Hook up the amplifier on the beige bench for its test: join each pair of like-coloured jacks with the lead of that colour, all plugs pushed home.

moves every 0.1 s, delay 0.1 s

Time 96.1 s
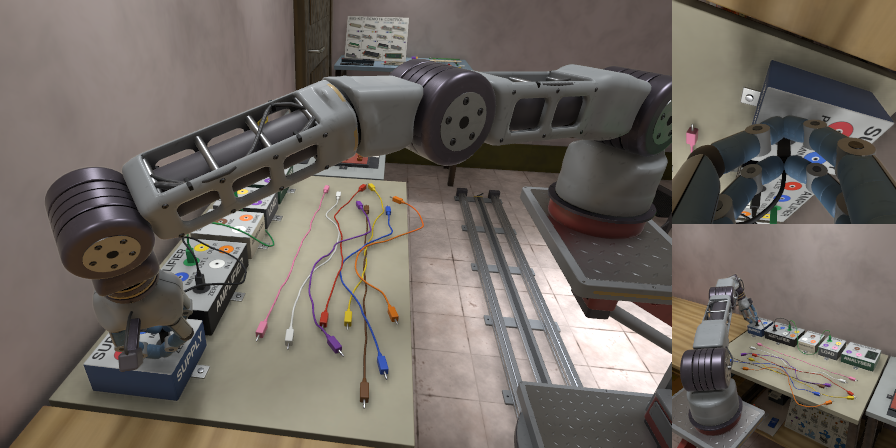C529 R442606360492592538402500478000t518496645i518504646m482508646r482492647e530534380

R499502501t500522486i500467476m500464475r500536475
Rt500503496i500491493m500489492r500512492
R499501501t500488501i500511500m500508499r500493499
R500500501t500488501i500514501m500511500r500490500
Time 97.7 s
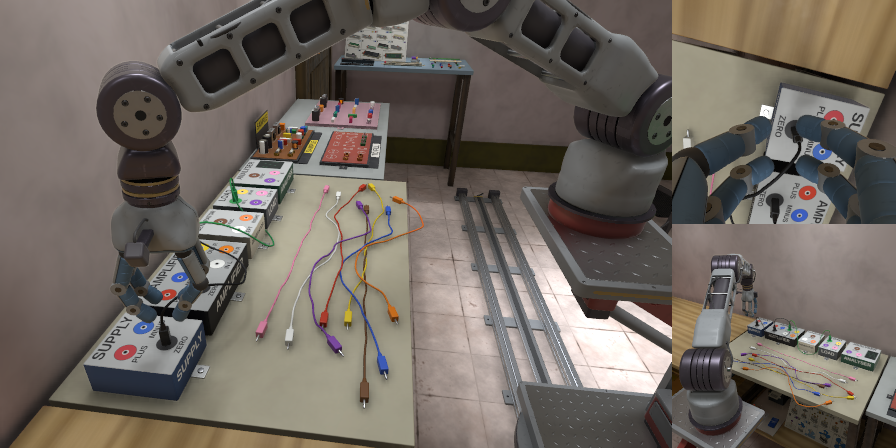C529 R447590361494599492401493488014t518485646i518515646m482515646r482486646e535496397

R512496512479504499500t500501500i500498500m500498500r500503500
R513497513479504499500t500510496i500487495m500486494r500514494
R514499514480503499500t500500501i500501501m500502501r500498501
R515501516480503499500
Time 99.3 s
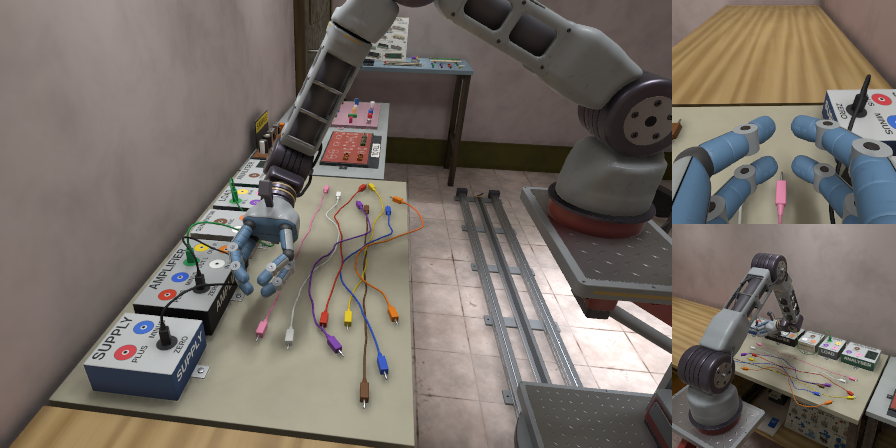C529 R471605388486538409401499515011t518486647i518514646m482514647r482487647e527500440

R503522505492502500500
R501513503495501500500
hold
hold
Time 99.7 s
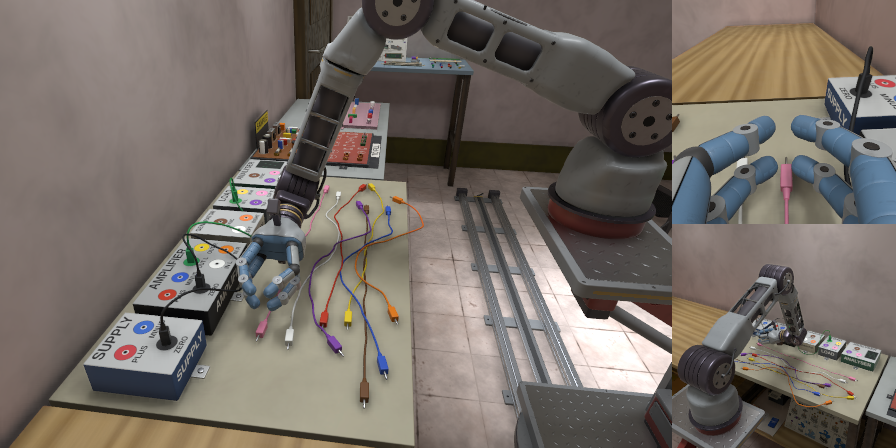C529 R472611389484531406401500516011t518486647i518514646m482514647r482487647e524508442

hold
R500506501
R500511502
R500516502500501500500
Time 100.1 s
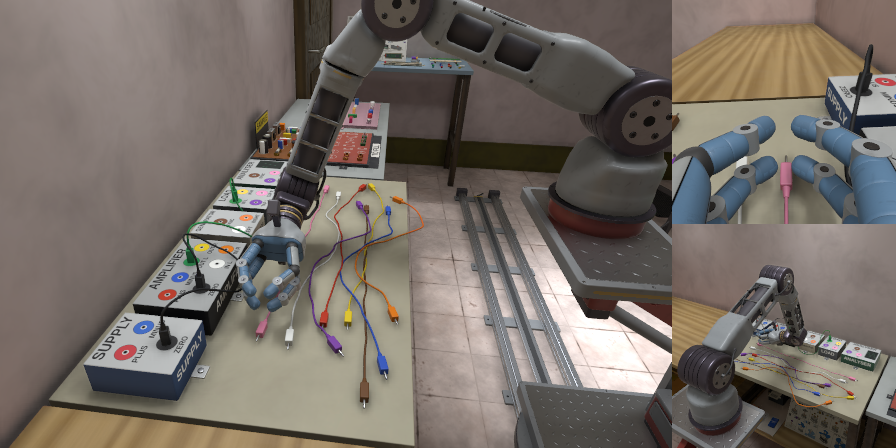C529 R472613390485531406401500516011t518486647i518514646m482514647r482487647e523509443

R500516502
R500516501
R500514501
R500511500
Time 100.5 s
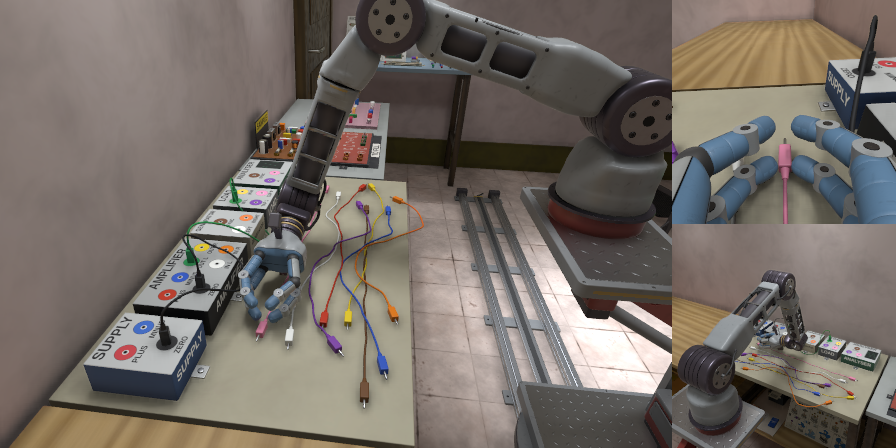C529 R472619390484531406401500517011t518486647i518514646m482514647r482487647e522515443

R500508500
hold
hold
Rt500502500i500499500m500498500r500502500
Rt500505500i500496500m500495500r500505500
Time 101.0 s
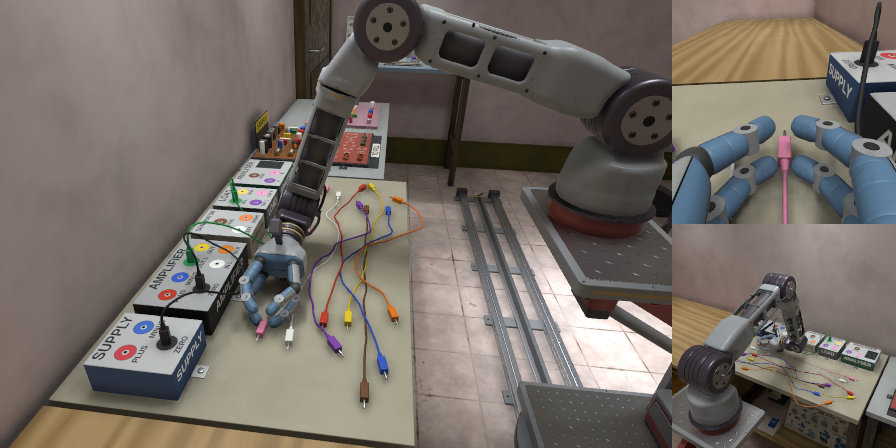C529 R472621390484531406401500517011t518487647i518514646m482513647r482486647e521516443

Rt500505500
Rt500505500i500496501m500494500r500506500
Rt500505500i500496500m500493499r500507499
Rt500505500i500495500m500493499r500508499
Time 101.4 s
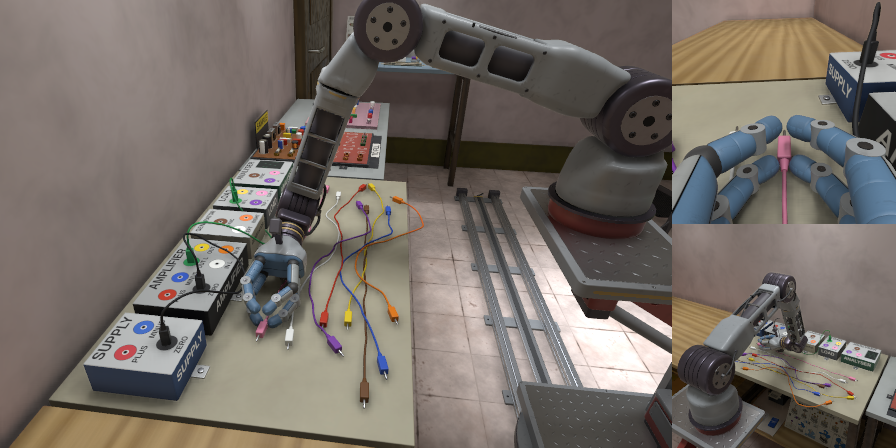C529 R472621390484531406401500517000t518493647i518509647m482511648r482488648e521516443

Rt500505500i500494500m500492499r500509499
Rt500506500i500494500m500497499r500504499
Ri500493499r500503498
Rt500506497i500491496m500489496r500512495
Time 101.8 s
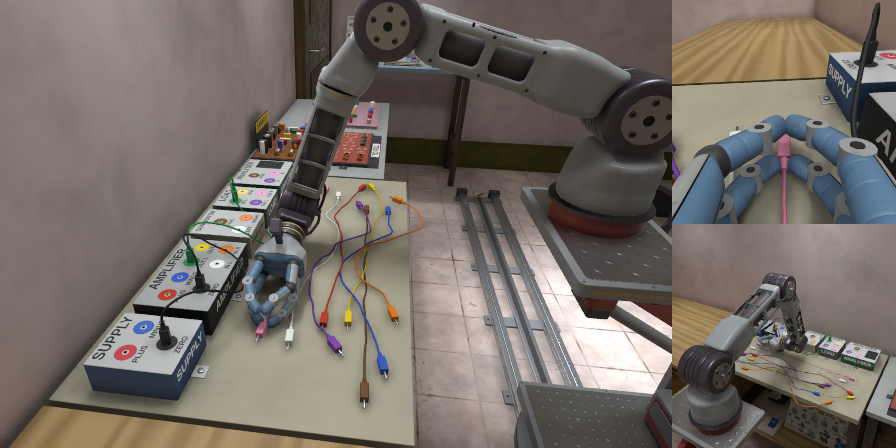C529 R472621390484531406401500517000t518496648i518508649m482510648r482489649e521516443

R499502499501500500500t500509495i500486493m500485494r500516493
R499500499505500499500r500516494
R500498498508500499500i500487494m500485494r500516494
R500498498509500498500t500509495i500486493m500484493r500517493
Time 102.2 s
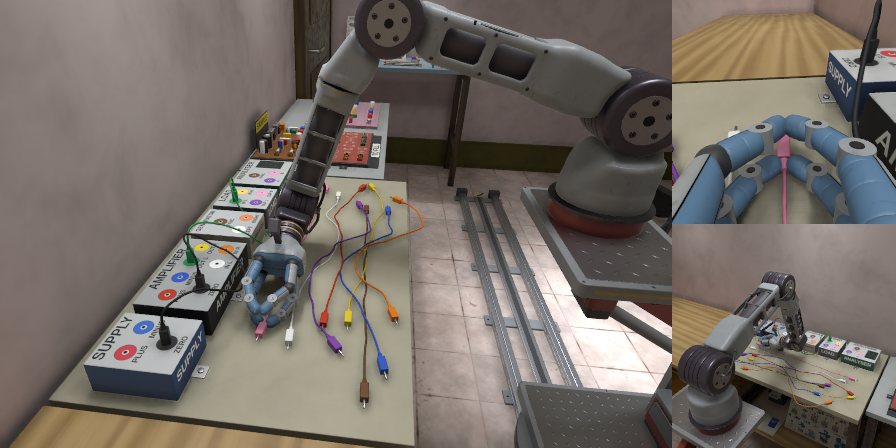C529 R472621390484536408402500517000t518496648i518507648m482509648r482491648e522513442

R500498498508500498500t500510495i500484493m500483493r500518493
R500499499506500499500t500511495i500483492m500482492r500519492
R500499499t500512494i500482491m500480491r500520491
R500498499502500500500t500513494i500481491m500479490r500521490
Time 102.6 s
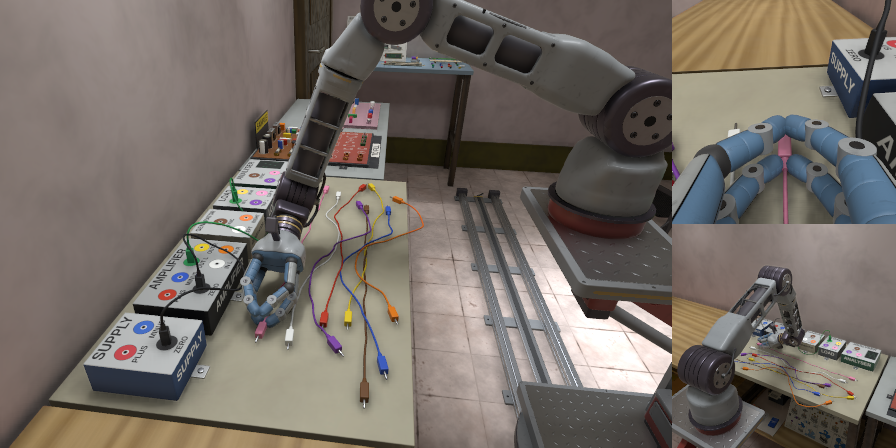C529 R472621390484544411402500517000t518496647i518507648m482509648r482492649e523509440

R500494499503500499500t500514493i500479490m500478489r500522489
R501489501t500515493i500478489m500477489r500524488
R501485504t500515492i500477488m500476488r500524487
R502479510502500500500t500516492i500476487m500475487r500525486
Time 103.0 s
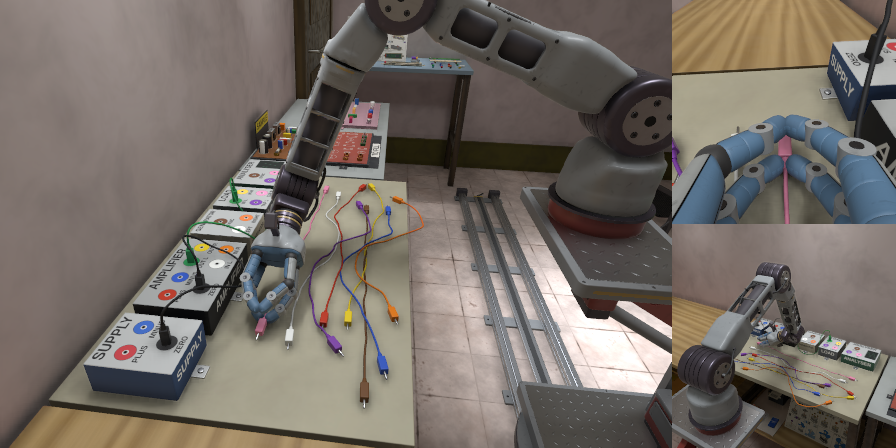C529 R472617390485546413402500517000t518497647i518507648m482508648r482492648e525504440

R503474516505501499500t500517491i500475486m500473486r500527485
R504469525508501497500t500518490i500473485m500472485r500528484
R504468533510502496500i500472484m500472484r500529484
R504469541511502496500t500519489i500471483m500471483r500530482
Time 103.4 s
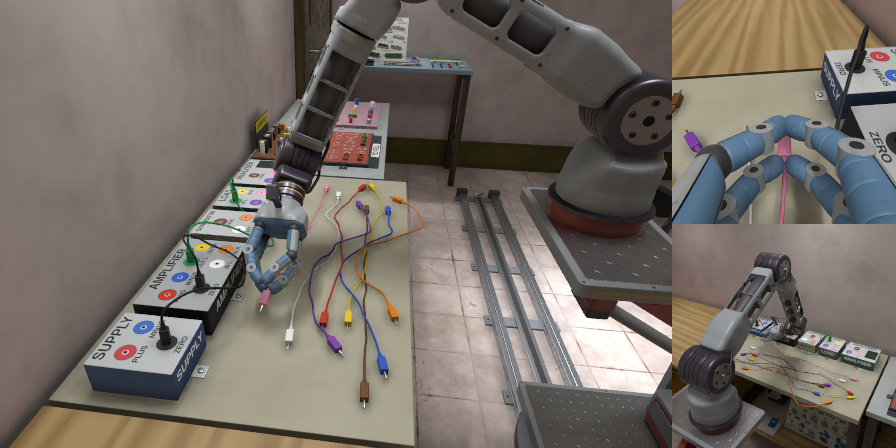C529 R473605400485555418402502519000t518497647i518507648m482508648r482493648e533491443

R503472546513502496500t500520488i500470482m500469482r500531481
R502475549514502495500t500521488i500469481m500468481r500532480
R502477550514502495500t500521487i500468480m500467480r500533479
R501481551514502495500t500522487i500467479m500466479r500534478
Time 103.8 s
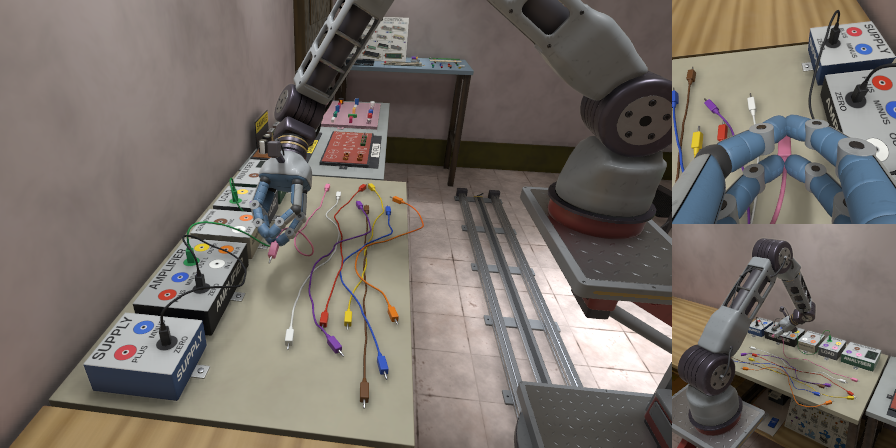C529 R474595420486570430403503523000t518497647i518507648m482508648r482493648e542479449

R500483551515502495500t500523486i500466478m500465478r500535477
R499484551516502494500i500465477m500464477r500536476
R498486552517503494500t500524485i500464476m500463476r500537475
R497488551518503494500t500525484i500463474m500462474r500538473
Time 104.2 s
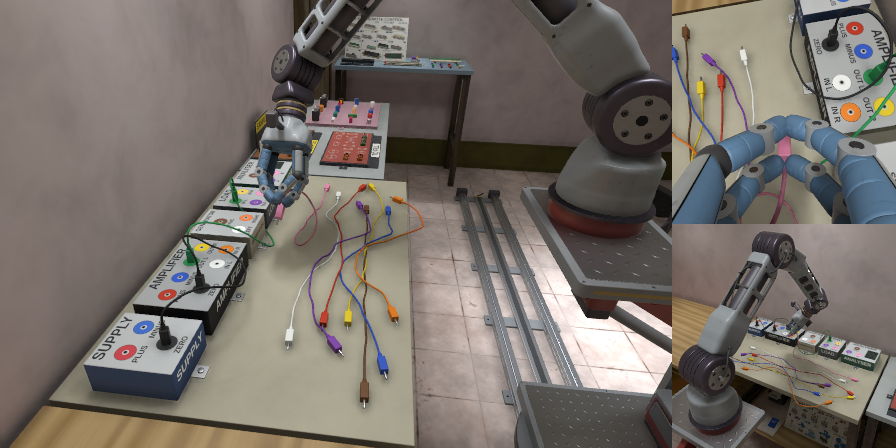C529 R474589441490584447404505527000t518497647i518507648m482508648r482493648e548473453

R495490551518503494500t500526483i500462473m500461473r500539472
R494493548518503494500i500461472m500460472r500540471
R493496545519503493500t500527482i500460471m500459471r500541470
R492497541519503493500t500528481i500459470m500459470r500542469
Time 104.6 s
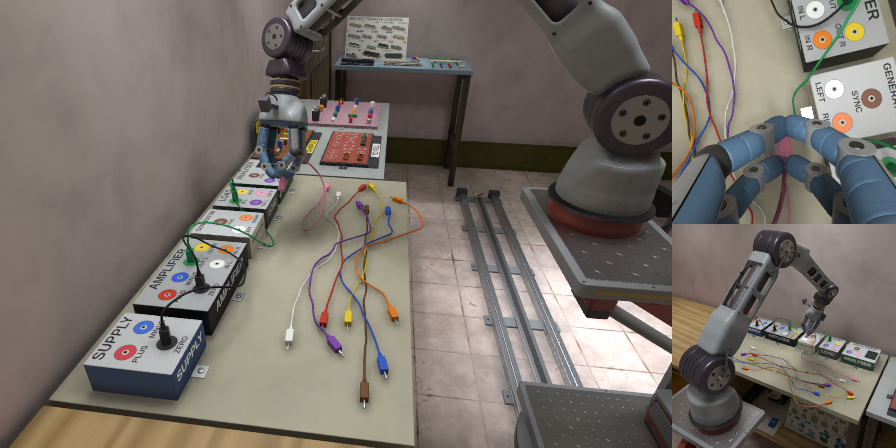C529 R473586462495595470406506533000t518498647i518507648m482508648r482493648e549473455

R490499539519503494500i500458469m500458469r500543468
R489501535518502494500t500529480i500457468m500457468r500544467
R488503531518502494500t500530479i500457466m500456466r500544465
R486505526519503493500t500530478i500456465m500455465r500545464
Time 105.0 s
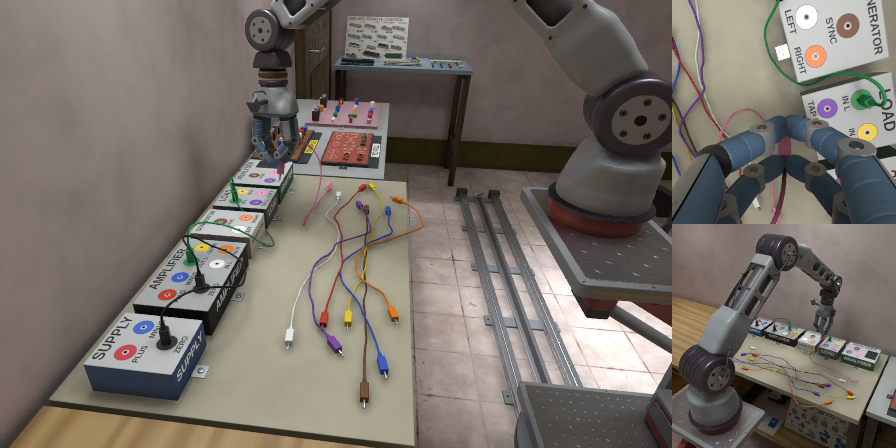C529 R468586478503600495408505538000t518498647i518507648m482508648r482493648e545477455

R485507522519503493500t500531478i500455464m500454464r500546463
R483509518518503494500t500531477i500454463m500454462r500547461
R483509514518503495500t500532476i500454461m500453461r500547460
R483509508516502495500i500453460m500452460r500548459
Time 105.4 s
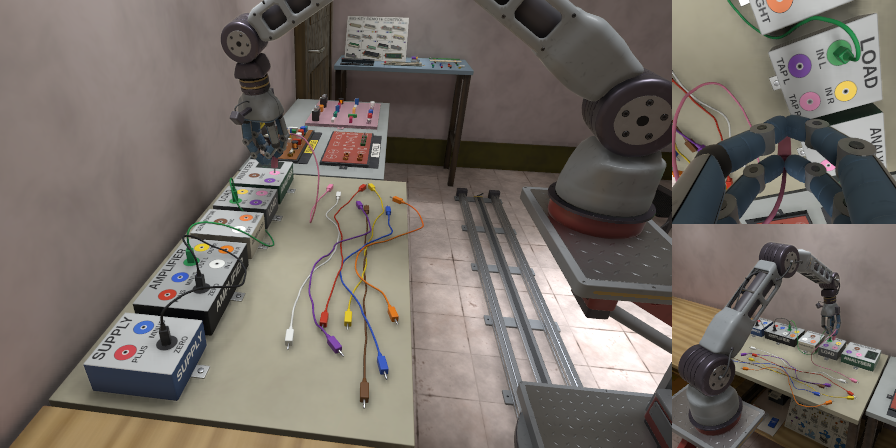C529 R462588487512597520410502544000t518498646i518507648m482508648r482493648e537487452

R484510503514502495500t500533475i500452459m500452459r500549458
R486509499510502497500t500533474i500452458m500451457r500549456
R488508497506501498500
R493504498r500549457
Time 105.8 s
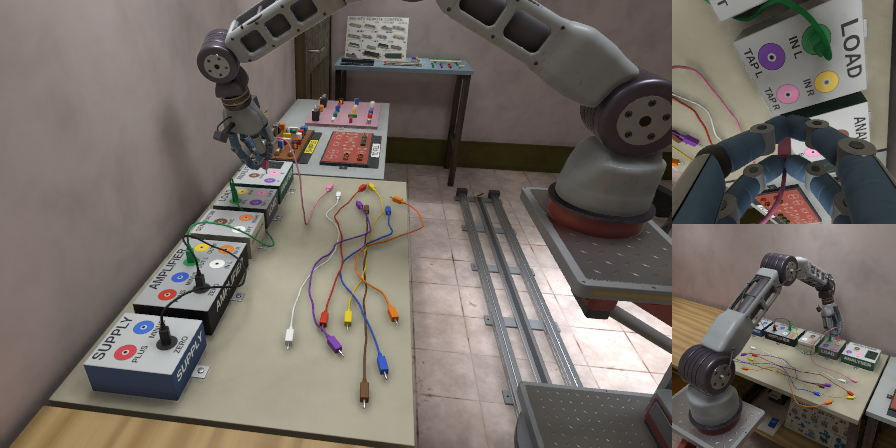C529 R456592488517593534411500546000t518498646i518507648m482508648r482493648e530496449

R497503499t500533475
hold
hold
R499504497
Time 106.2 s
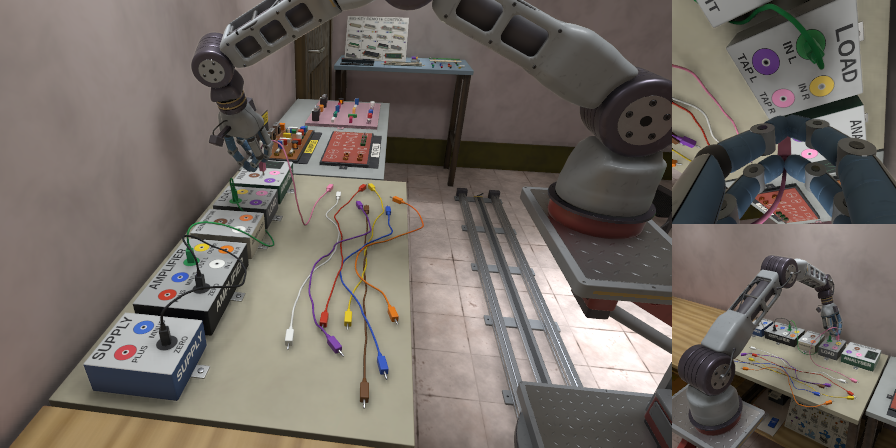C529 R456592487518592534411500546000t518498646i518507648m482507648r482493648e530497448

R497508495
R496513494
R497514495
R498515496
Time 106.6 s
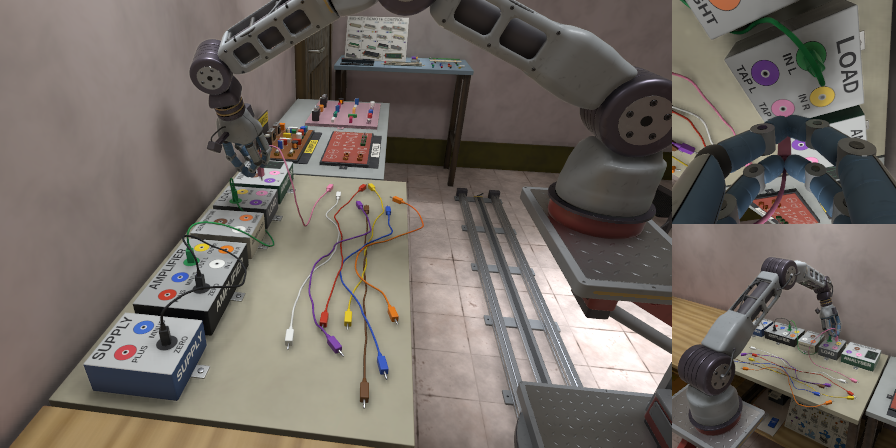C529 R454597485518592534411500546000t518498646i518507648m482507648r482493648e528500448

R499513497
R500510499
R500508500
R500507500
